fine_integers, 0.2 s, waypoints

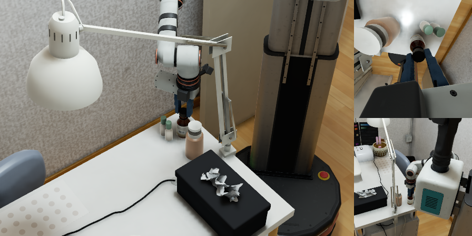R 269 -347 103, 0 0 -100, -31 -95 0, 26. Camera 1530 -209 1348, -70 -9 -71, -13 99 0
26923,-34678,10260,-31013,4913,-24,2621

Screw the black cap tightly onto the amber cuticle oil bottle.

26864,-34697,9790,-31025,4918,-40,0
